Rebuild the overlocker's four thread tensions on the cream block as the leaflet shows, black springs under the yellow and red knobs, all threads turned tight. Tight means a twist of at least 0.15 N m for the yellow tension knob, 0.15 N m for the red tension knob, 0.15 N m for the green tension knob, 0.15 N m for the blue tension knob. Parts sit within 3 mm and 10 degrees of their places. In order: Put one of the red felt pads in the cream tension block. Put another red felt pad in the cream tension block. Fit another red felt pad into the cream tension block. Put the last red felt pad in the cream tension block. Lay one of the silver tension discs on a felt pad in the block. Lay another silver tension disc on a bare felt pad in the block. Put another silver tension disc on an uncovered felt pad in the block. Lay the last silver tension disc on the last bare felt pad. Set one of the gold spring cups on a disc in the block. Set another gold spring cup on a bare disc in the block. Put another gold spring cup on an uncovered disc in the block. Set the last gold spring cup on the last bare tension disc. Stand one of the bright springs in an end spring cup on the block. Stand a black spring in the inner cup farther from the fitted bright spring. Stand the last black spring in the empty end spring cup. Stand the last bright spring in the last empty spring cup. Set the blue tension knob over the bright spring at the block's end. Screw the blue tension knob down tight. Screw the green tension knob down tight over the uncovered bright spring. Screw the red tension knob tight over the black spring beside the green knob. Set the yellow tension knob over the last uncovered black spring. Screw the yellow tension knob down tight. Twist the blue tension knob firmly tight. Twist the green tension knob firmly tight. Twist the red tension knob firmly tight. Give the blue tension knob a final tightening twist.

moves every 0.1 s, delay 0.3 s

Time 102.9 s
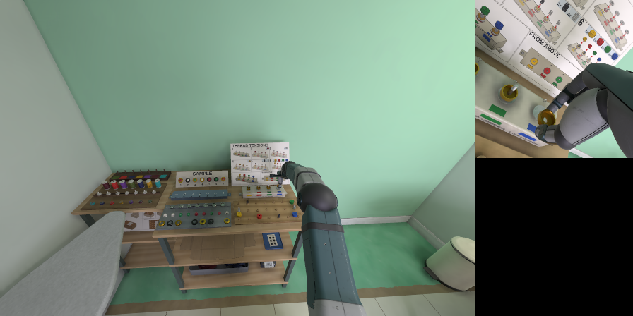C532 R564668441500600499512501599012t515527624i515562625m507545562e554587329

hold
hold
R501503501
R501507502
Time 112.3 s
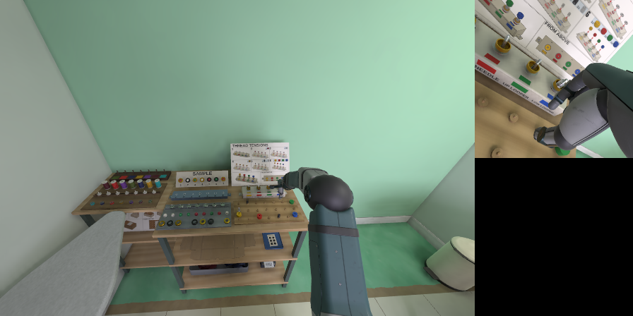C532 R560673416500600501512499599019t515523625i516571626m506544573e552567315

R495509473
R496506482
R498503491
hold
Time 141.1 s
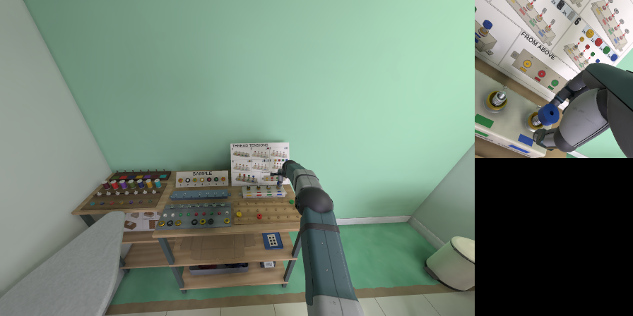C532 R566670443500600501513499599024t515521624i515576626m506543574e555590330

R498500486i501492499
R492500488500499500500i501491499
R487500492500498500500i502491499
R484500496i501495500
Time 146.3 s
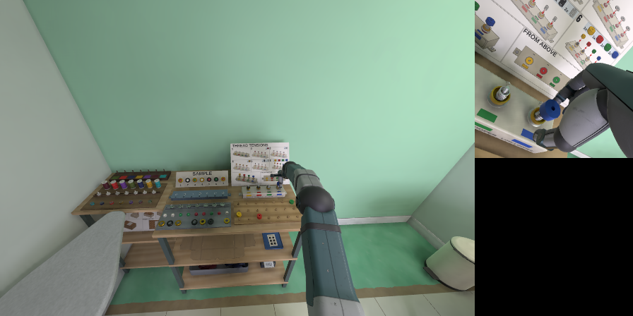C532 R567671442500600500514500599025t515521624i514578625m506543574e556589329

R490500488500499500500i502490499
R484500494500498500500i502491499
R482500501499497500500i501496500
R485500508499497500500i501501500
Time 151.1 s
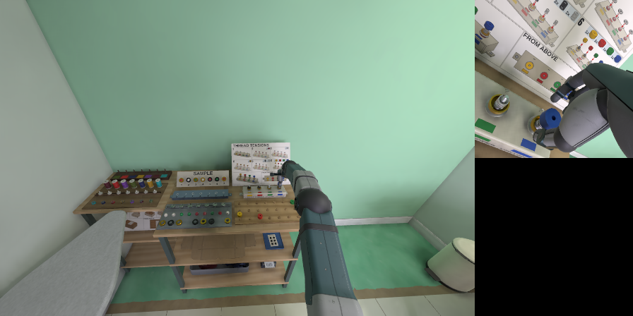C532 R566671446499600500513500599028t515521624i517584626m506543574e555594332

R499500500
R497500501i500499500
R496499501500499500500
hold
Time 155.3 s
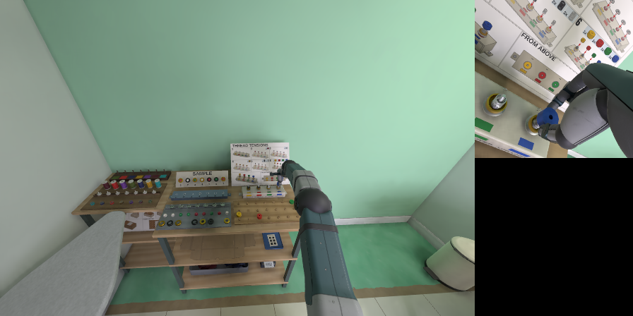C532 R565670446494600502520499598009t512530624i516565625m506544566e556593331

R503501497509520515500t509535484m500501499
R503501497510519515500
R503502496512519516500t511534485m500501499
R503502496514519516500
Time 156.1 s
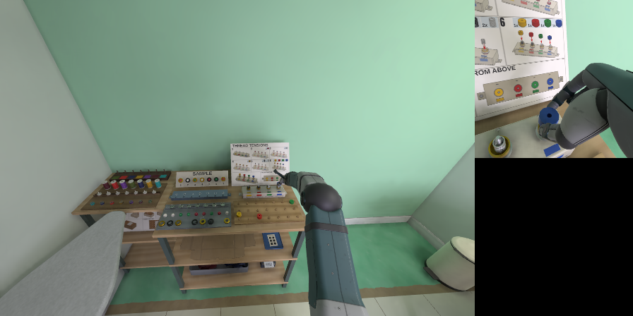C532 R566670445460582541572500570010t512530623i516565625m506545563e557584327

Rt506518494i502481494
R501499499t499500500i500499500
R501498500t500498500i500502500
R502497500t500496500i500503500
R502494499t502488500i500510500m500499503
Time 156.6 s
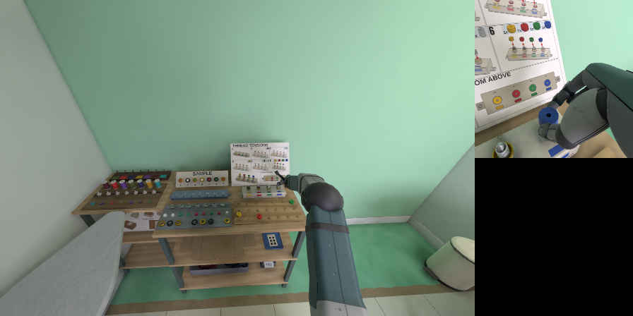C532 R566670445459580544574500568011t512530623i516567626m506545563e557583326

R501492499t503486500i500512499m500500506
R500491500497497497500t502490501i499506500m500500506
R501490500494494494500t501497501m500500506
R501489499493492493500m500499505
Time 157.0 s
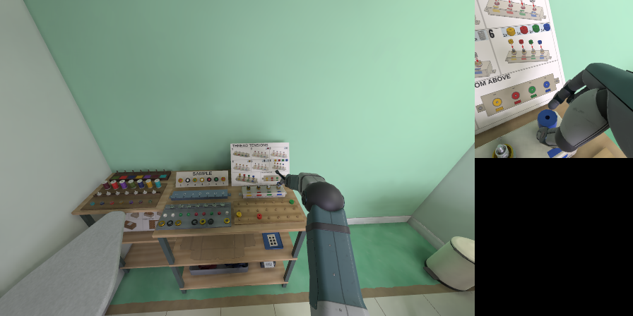C532 R566668445459580545574500568026t513519624i516576625m506544566e557582326

R502490498492492492500t501501500m500499504
R505496493493492492500m500500503
R509503488494493493500
R510505486494494493500
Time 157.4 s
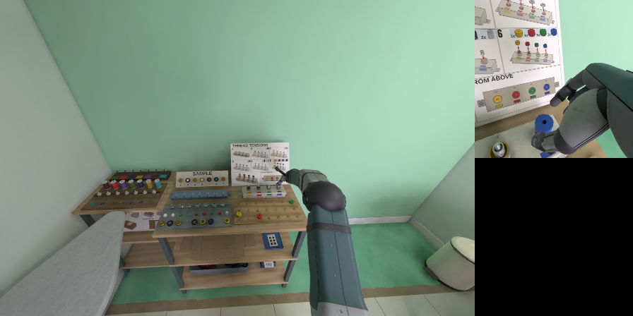C532 R567664444464588532566500575029t514516625i515577626m506543573e557581325

R510506485494493493500
R510509484495493493500
R511512484496493493500
R511512484496493493500
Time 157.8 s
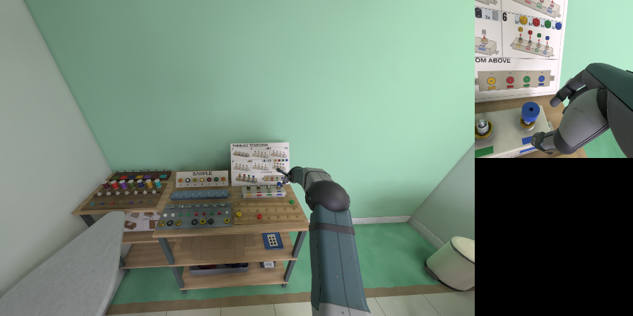C532 R571666438471594520558500582029t515516624i515577626m506544574e558579324

R511512484495493494500
R509511486496493494500
R508510487497492493500
R508509488497492493500
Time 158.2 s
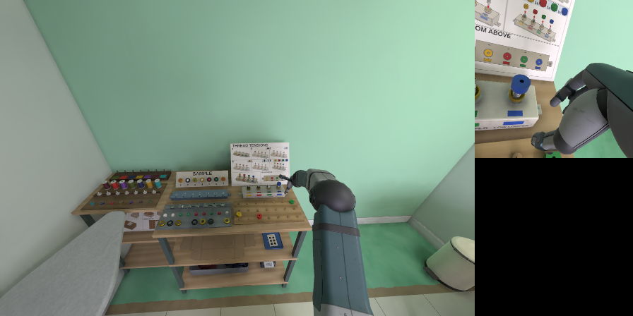C532 R576672430480597512549500587029t515516624i515577626m506544574e560578322

R508510488496492494500
R506509491497492494500
R503507494497491493500
R502506496498491493500
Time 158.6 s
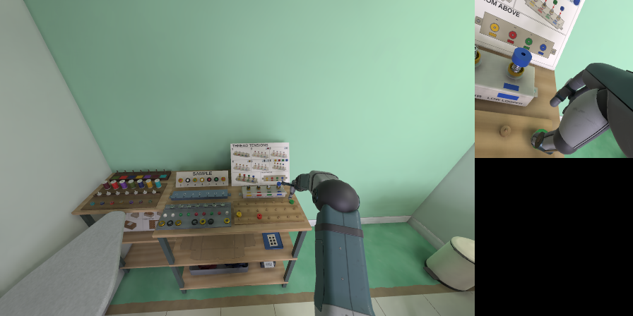C532 R580676425489599505538500593029t515516624i515577626m506544574e561577322

R502506496498492494500
R502504497498495496500
hold
hold
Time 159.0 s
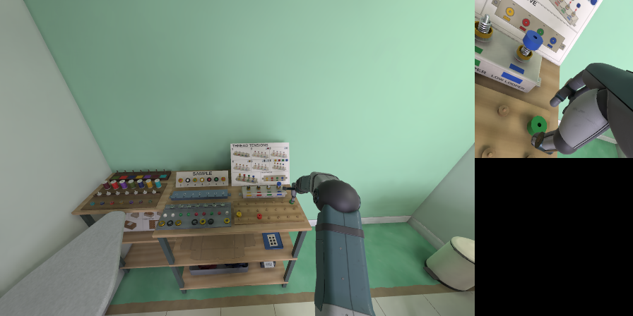C532 R582679422499600501525500597029t515516624i515577626m506544574e562577322

hold
R500507501t500505500i500495500
R500515502
R500516502t500505500i500494500
R500512500t500504500i500494500
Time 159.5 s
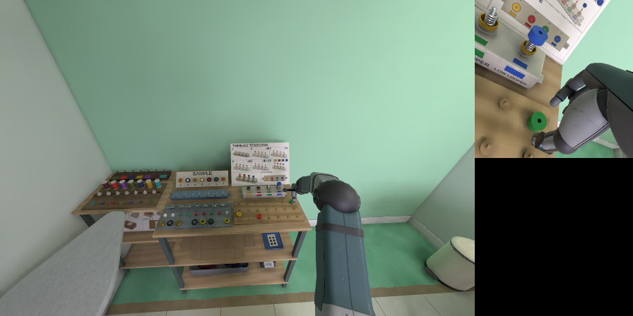C532 R582680422500600500524500597029t515516624i515577626m506544574e562578322

R500506500501500500500t500504500i500494500
Rt500504500i500494500
Rt500504500i500494500
Rt500504500i500494500
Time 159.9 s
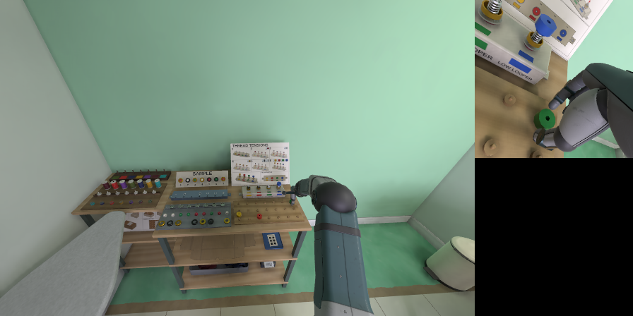C532 R582686422500600500524500597019t515522624i515569626m506544574e562581324

Rt500500499i500498500
Rt500504499i500495498m500500499
R500499499t500508498i501491497m500500497
R500495499t501512498i502490497
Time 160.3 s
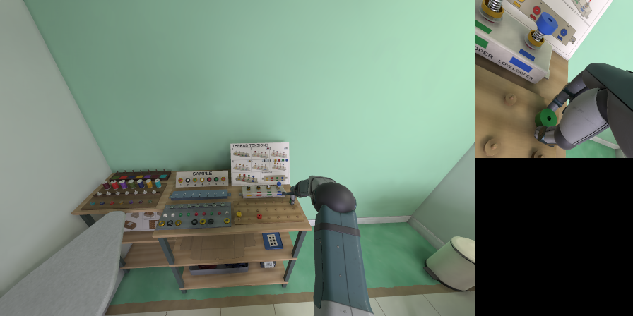C532 R582686423500600501524499597014t515525625i515564626m506544574e562581324

R500489500m500500497
R499480501m500500497
R496472503500499500500i501490497m500500497
R487469509500497500500m500500497
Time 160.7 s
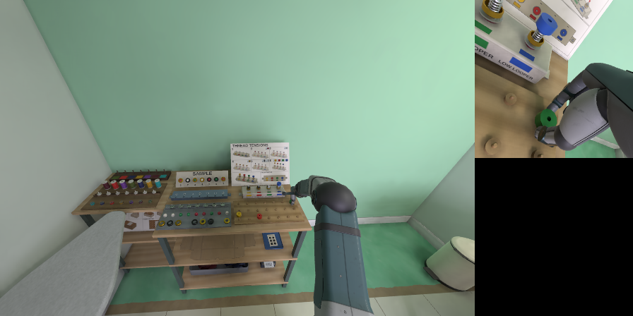C532 R582685422500600501524500597013t515525624i515563625m506544572e562581324

R477469517500496500500
R468477523500494500500m500500497
R463485526500493500500
R461491527500493500500m500500497
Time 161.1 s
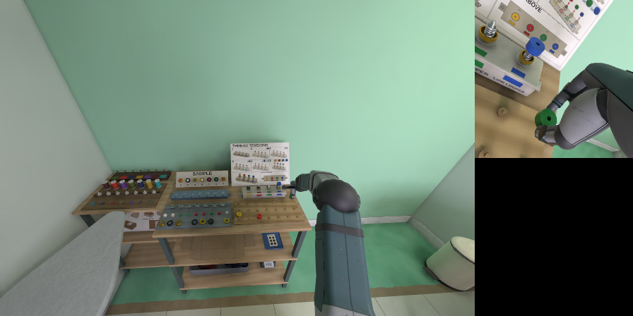C532 R578673425500600501521499598013t515526624i516563625m507544568e559576321

R461494528500494500500
R464496525500495500500m500501498
R469497521500495500500
R477499516
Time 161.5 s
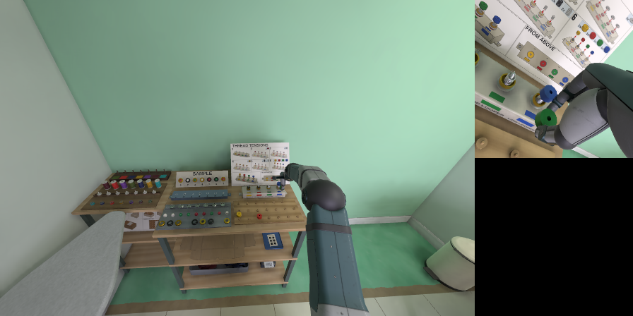C532 R562666436500600500511500599013t515526624i515563625m507544565e553582326

R484502511501498500500
R492502505
R497500501
hold
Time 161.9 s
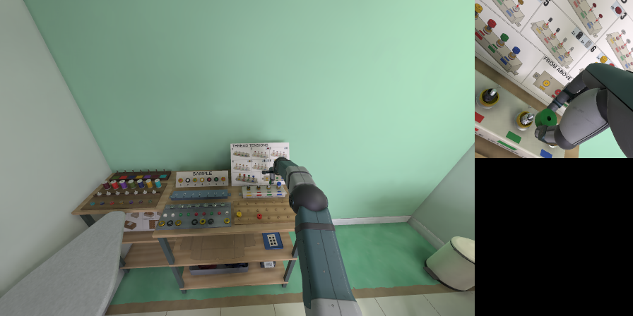C532 R551665444500600500505500600013t515526624i515563625m507545563e549589330

R500500500500500500500
hold
R500501500
R500503500
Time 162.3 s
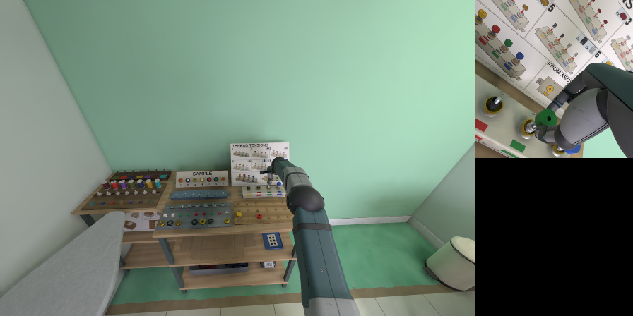C532 R549666445500600500504500600013t515526624i515563625m507545563e548591331

R500506500
R500508500
R500508500
hold
R500501500
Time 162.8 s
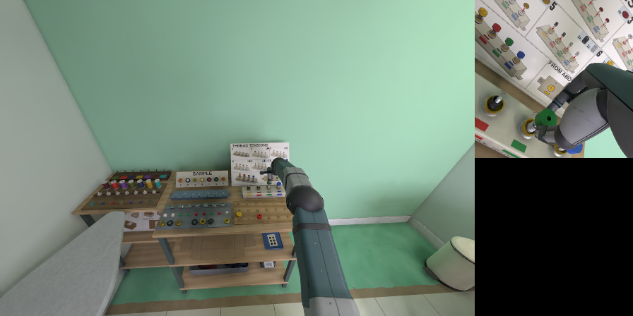C532 R549667446500600500504500600013t515526624i515563625m507545563e548591331

hold
hold
R500502494t502508498i501493498m500500499
R500503488t500503499i500498499m500500499
R505503487499501500500t500497500i500499499m500500501
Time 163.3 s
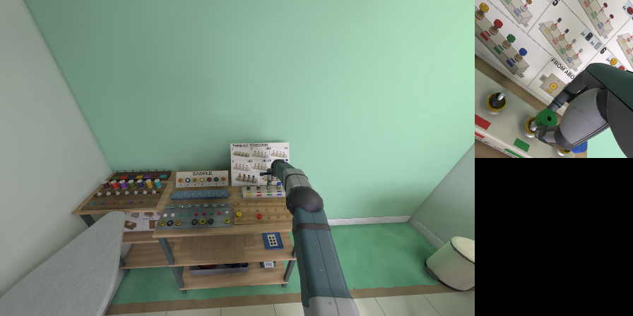C532 R549669446500600500504500600013t515526624i515563625m507545563e548592332

R510503488t500492501i501497499m500500501
R510503487499501500500t499491501i501496499
R505502485t500495500i502498499m500499505
R498502485t500498500i502497499m500500506
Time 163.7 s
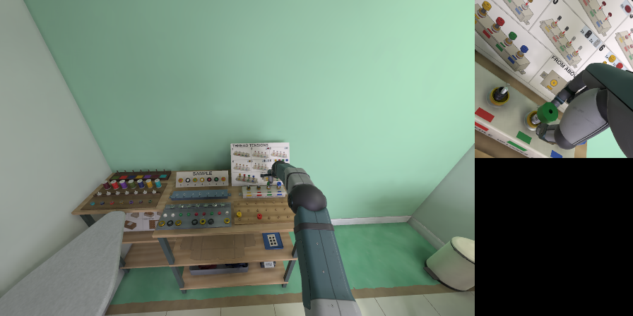C532 R551669442500600501505499600019t515526624i514574626m507545564e549587329

R493501486i502495499m500500506
R488501490499498500500m500500505
R483501494i503492499m500499504
R479501502500497500500i503495499m500499503
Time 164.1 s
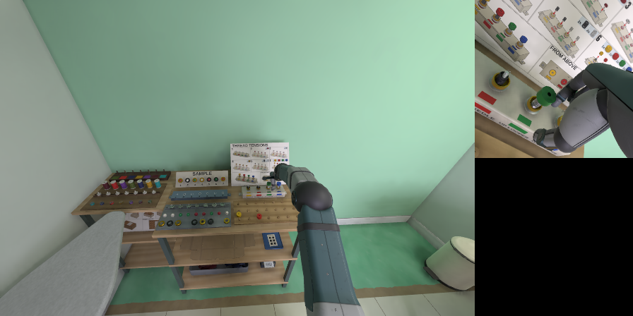C532 R552670436500600501506499600025t515521624i513577625m507545569e549582326

R480502508500496499500i502501501
R488502512i500506502
R497502514i500507502
R503501514i499507501
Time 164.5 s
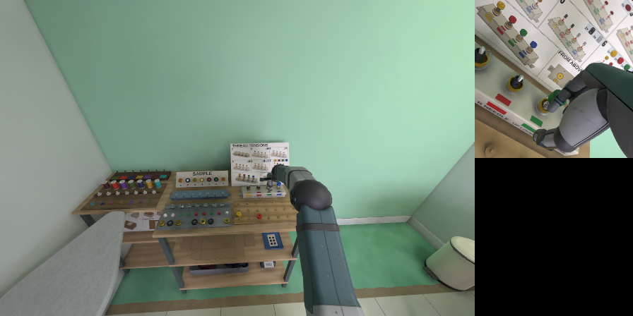C532 R546670436500600501503499600018t515521624i517565623m507543573e547581326

R509500512500502500500i499507501
R514500507i498507501
R517500502500503500500i498505500
R516500496
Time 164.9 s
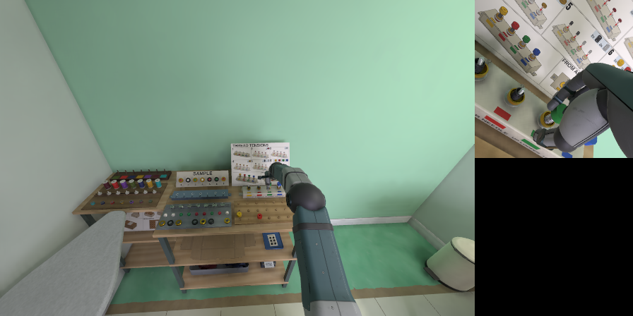C532 R546670441500600500502500600021t515521624i517571625m507543574e548587329

R512500491500502500500i498498500
R505499488i499496500
R501500487i500494500
R496500487i501492499
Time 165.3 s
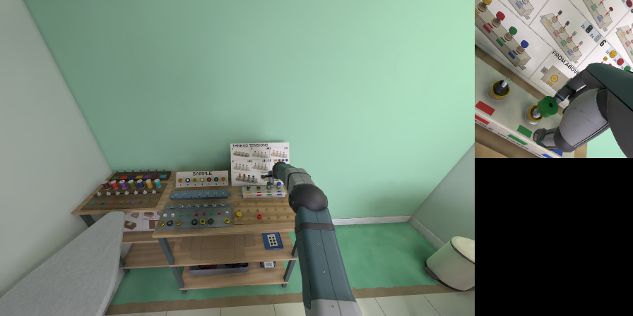C532 R552670440500600500506500600025t515521624i515579626m507543574e549586329

R491500489500499500500i502490499
R484500493500497500500i502489499
R481500499
R479500506499496500500i502497500
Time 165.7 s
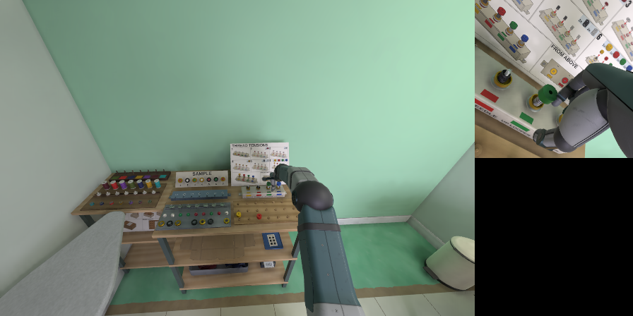C532 R552670436499600501506499600025t515521624i513578626m507543574e549582326

R485501511i501503501
R494502514i500506501
R501501514500500500500i499507501
R507501513i499508501
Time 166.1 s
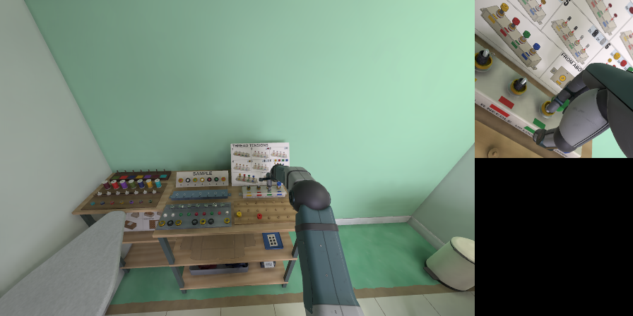C532 R546670437500600500503500600019t515521624i516566625m507543574e547582327

R513500510500502500500i499508501
R517500504i498507500
R517500498500502500500i498502500
R513500493500502500500
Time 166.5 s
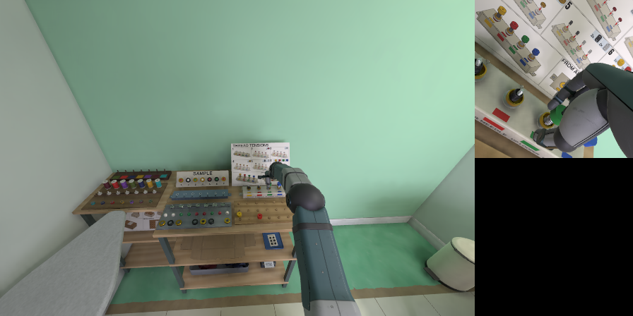C532 R547670442500600500503500600023t515521624i516574626m507543574e548588330

R508500489i499496500
R503500487i500495500
R498500486i501492499
R493500488500499500500i502491499
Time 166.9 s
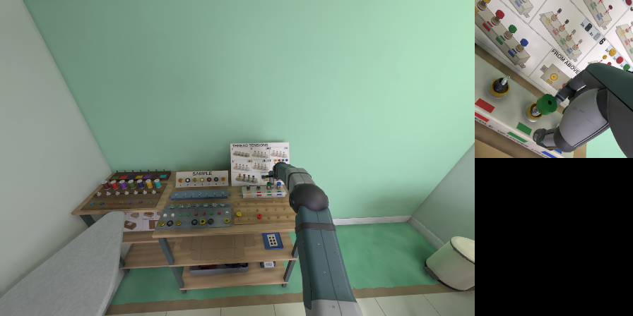C532 R552670440500600500506500600025t515521624i514579626m507543574e550586328

R487500492500498500500i502489499
R481501497500497500500
R478501503500497500500i502495500
R483501510500497500500i501502501
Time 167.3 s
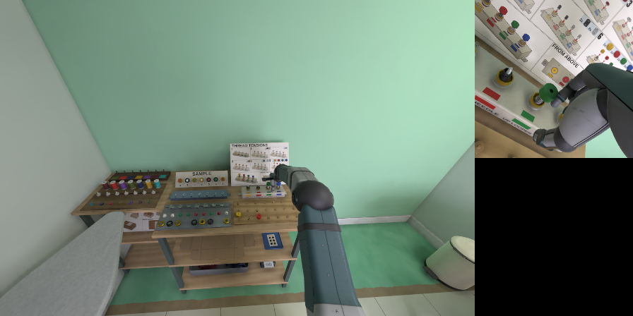C532 R551671435500600500506500600023t515521624i514574625m507543574e549581326

R491501514i501505501
R500501514i500506501
R505500513500500500500i499508501
R510500511500501500500i498508501
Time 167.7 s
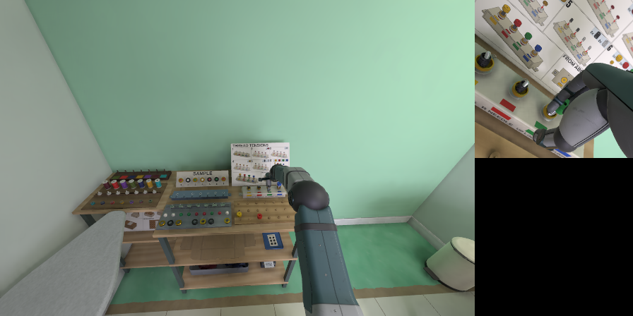C532 R546670437500600501502499600018t515521624i516565625m507543574e547582327

R515500507500502500500i498508501
R512501503i498504500
hold
Ri499498499
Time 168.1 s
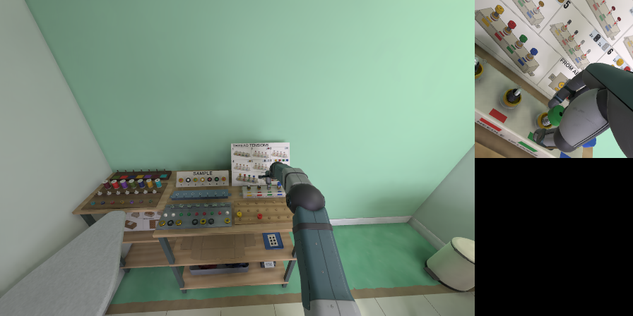C532 R547670442500600500503500600023t515521624i516574626m507543574e548587329

R500500500i499497499
R501500499i499496499
R505500497500501500500i500496500
R510499494500502500500i500495500
R510499491i501494500
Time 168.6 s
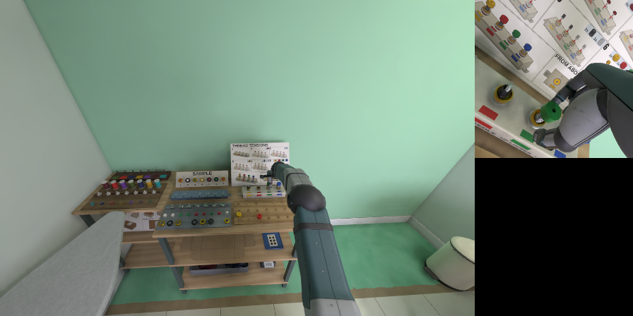C532 R549671442500600500504500600024t515521624i514576625m507543574e548589330

R506499488500501500500i501492500
R500500487
R495500487i502491499
R490500489499498500500i502490499
